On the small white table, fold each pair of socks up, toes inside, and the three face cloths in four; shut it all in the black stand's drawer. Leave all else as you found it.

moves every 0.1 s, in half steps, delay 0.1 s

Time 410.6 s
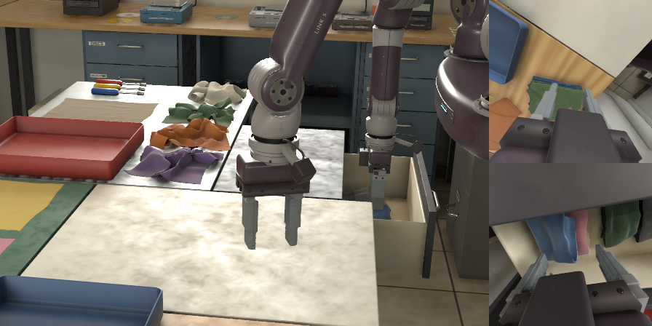C520 R582677678500600496512504599093e586551672 L512622503500600499597500523050e547505512

R494520492498500501496
R492524491496500501500
R492524491496500501500
R493524494
R495524494
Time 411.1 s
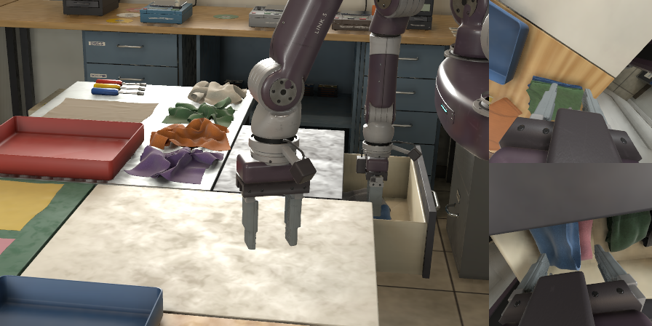C520 R580682676499600493512507599089e585556672 L512622503500600499597500523050e547505512

R495522496
R493522496500500500497
R495522496
R495524496
R497522497
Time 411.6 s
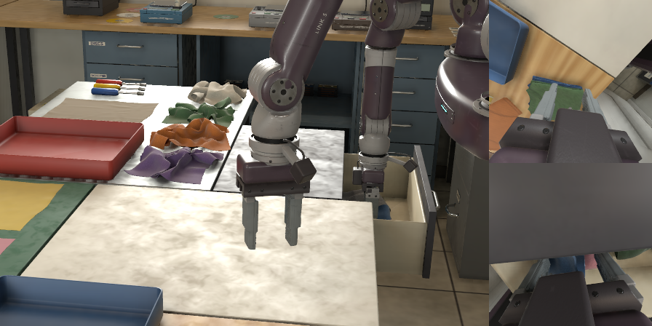C520 R578689675500600493512507599086e583563671 L512622503500600499597500523050e547505512

R499518498
R500514500
R500512500
R500508500
hold
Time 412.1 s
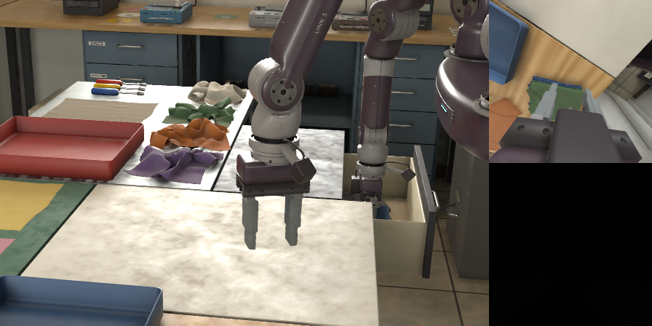C520 R577694675500600493512507599086e582568671 L512622503500600499597500523050e547505512

hold
R502498501
hold
R502496501
R501492498500500500497
R500494494
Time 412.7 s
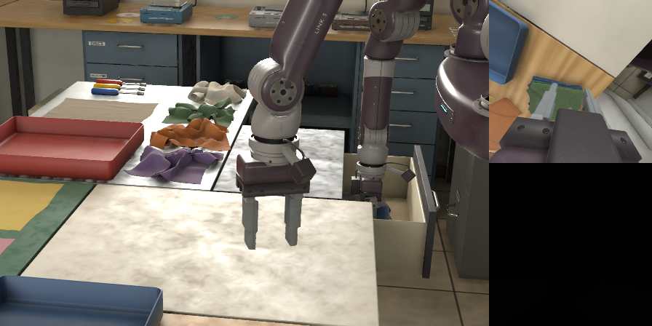C520 R577694675499600493512507599086e583568671 L512622503500600499597500523050e547505512

R501496490498500501497
R499498489496500501500
R500498487496500501497
R500500485496500501500
R500498487496500501497
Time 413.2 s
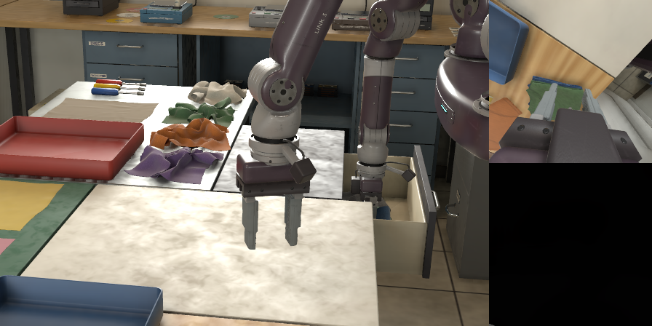C520 R577693672499600490512510599077e582567670 L512622503500600499597500523050e547505512

R500498487496500501500
R501498490496500501497
R501498490496500501500
R501498490496500501497
R500498492
